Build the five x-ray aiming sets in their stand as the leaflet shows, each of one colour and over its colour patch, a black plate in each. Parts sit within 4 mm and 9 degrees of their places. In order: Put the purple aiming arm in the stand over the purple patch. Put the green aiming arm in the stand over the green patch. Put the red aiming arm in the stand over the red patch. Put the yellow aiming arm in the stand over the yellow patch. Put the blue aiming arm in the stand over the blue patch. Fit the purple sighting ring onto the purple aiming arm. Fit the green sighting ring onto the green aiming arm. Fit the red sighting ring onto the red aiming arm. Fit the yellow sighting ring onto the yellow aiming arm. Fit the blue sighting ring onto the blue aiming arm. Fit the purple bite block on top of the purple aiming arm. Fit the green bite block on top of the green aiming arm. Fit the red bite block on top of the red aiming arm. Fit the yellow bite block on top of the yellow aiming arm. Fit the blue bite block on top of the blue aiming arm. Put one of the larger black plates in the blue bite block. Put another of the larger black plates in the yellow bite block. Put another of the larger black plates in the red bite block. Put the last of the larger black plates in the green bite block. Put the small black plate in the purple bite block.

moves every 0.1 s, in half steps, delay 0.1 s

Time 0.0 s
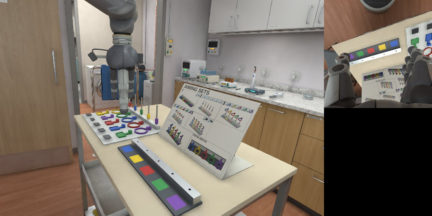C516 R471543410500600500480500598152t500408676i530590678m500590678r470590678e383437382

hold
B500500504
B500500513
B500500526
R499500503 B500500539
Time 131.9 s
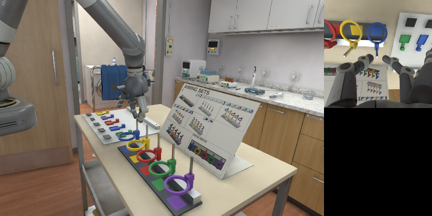C516 R479567447505599509446495584024t500475675i530625657m500522678r470625657e403437413

R457498581
R449520591
R449530591499500498500
R449532591
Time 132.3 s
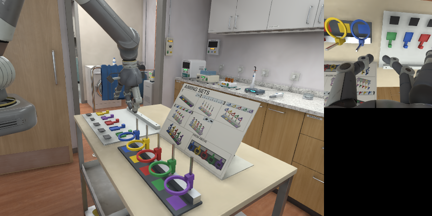C516 R470564463505600509446495584024t500475675i530625657m500522678r470625657e399435417

R449532593
R449530593
R450530592
R450530592502500499500
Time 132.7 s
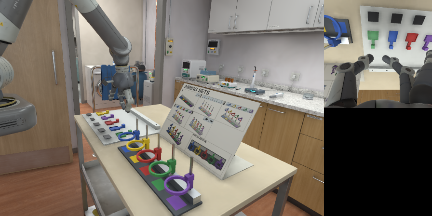C516 R459572483506600508446497584024t500475675i530625657m500522678r470625657e401438427

R448532592
R448530592501500497500
R449530591
R449530591
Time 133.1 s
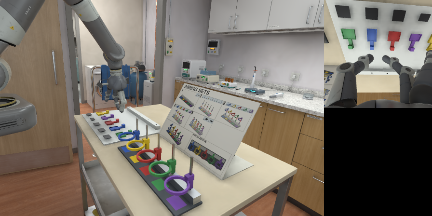C516 R448579504507599508446497584024t500475675i530625657m500522678r470625657e403442439

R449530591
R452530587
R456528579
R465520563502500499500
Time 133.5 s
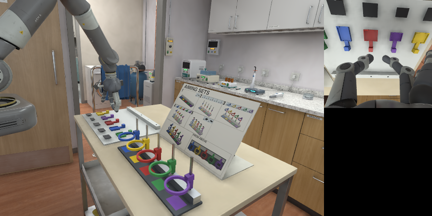C516 R437585524507599507446498584024t500475675i530625657m500522678r470625657e403449453

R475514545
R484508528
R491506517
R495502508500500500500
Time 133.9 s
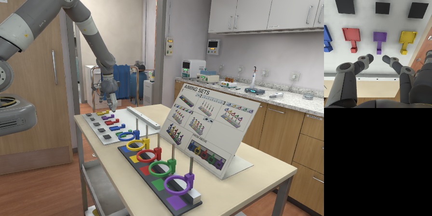C516 R431589535508599508446498584024t500475675i530625657m500522678r470625657e402453461

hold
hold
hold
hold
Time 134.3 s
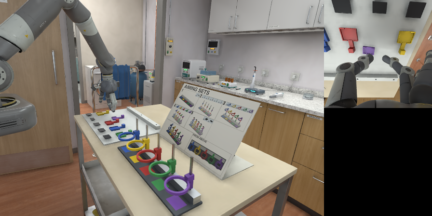C516 R430589536508599507446498584024t500475675i530625657m500522678r470625657e401454462

hold
R503500501
R516500500
R534500498500502500500
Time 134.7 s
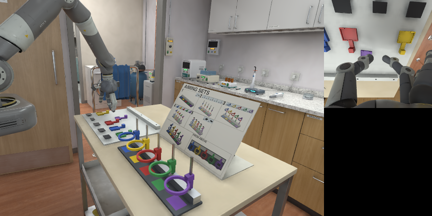C516 R430589536508599508446498584024t500475675i530625657m500522678r470625657e402454462

R560500499500510500500
R576500499500516500500
R572500499500514500500
R556498500
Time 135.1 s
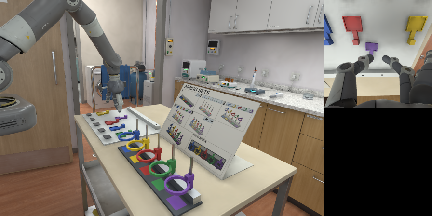C516 R442589536508599507452498588024t500475675i530625657m500522678r470625657e406457462

R537498499502502499500
R521500499
R509500499
hold
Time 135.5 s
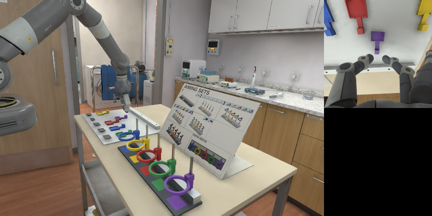C516 R451589536508599507455497589024t500475675i530625657m500522678r470625657e410459462

hold
R500514500
R500528500
R500538500
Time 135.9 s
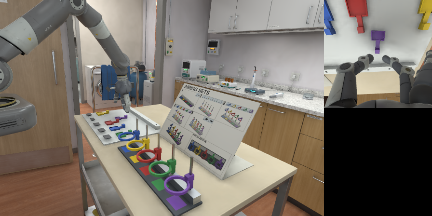C516 R452590536508599507455497589024t500475675i530625657m500522678r470625657e411460462

R500538500t500499500
R499530498t500503499i500498502m500495498r500499501
R500518500t500501500i500500501m500499500r500500499
R500508500t500505499i500498502m500493498r500499501
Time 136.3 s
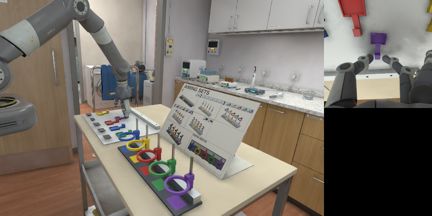C516 R452598535508599507455497589023t500475675i530625657m500522677r470625657e412464465

Rt500510497i500494505m500486495r500495504
Rt500500501i500500499m500501501r500501499
Rt500502500i500502498m500498500r500499501
Rt500509497i500502498m500487495r500496503
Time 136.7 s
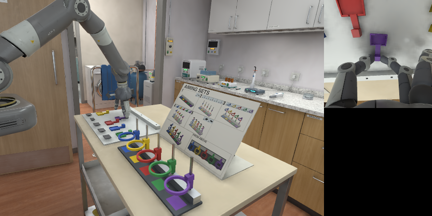C516 R452599536508599507455497589013t500480674i530618663m500515676r470621660e413464465

Rt500519492i500498501m500472487r500492506
Rt500520491i500494504m500471486
Rt500520491i500495504r500492506
Ri500497502r500492505
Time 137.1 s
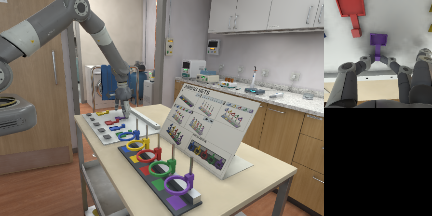C516 R452599536508599507455497589010t500481674i530613667m500514676r470616664e413464465

Ri500499500r500492505
Ri500499501r500492505
Rt500519492i500496502r500492505
R500498500i500494504r500492505
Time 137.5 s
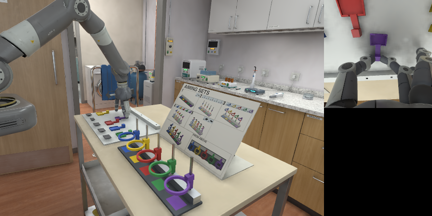C516 R452599536508599507455497589010t500481674i530608670m500514676r470607669e413464465

R502486496i500496502r500492504
R506470490i500496502r500492504
R514452468
R524444446i500496502
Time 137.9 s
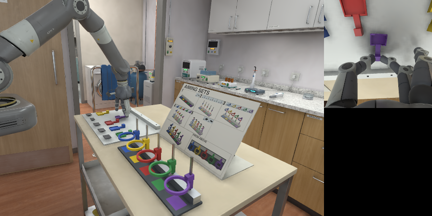C516 R452596535509599507455497589010t500482674i530603673m500514676r470598675e412462463

R533448427
R539458414i500496502
R541464408500498500500
R543466407
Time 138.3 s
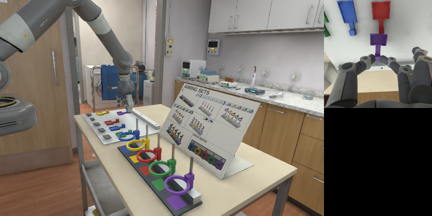C516 R459585519509599508455497589010t500482674i530600674m500514676r470595676e412453451

R543466407498498501500i500498501
R543468407499498503500
R543468407500498500500
R543466407500498500500
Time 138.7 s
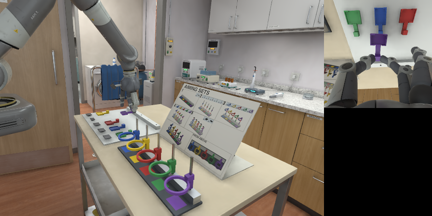C516 R467579502509599508453497588010t500482674i530598675m500514676r470595676e411446437

R541466408
R543466407500498500500
R543466407
R543466407500498500500
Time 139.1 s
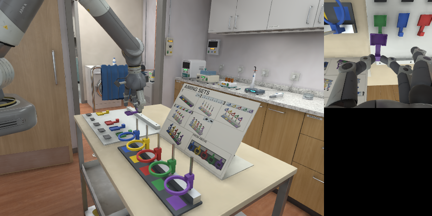C516 R477570478509599509452496587010t500482674i530597676m500514676r470595676e409441424

R541472408
R543476407500498500500
R543484404
R545490403500498500500
